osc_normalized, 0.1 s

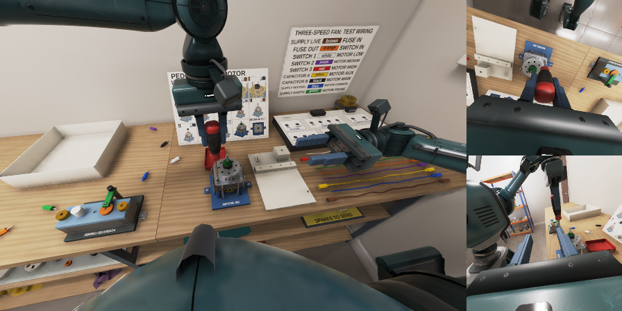R 326 -215 240, 0 100 0, 100 0 0, 48. L 380 -15 257, 0 0 -100, -5 100 0, 29. Base. Head -10 45. Camera 110 -13 472, 70 -12 -71, -17 -99 0

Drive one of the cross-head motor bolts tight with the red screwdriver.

[0.000, 0.000, 0.000, 0.000, 0.000, 0.000, 0.12, 0.005, -0.001, -0.002, 0.001, 0.008, 0.335, 1.00, 0.000, 0.000, 0.000, 0.000, 0.000]
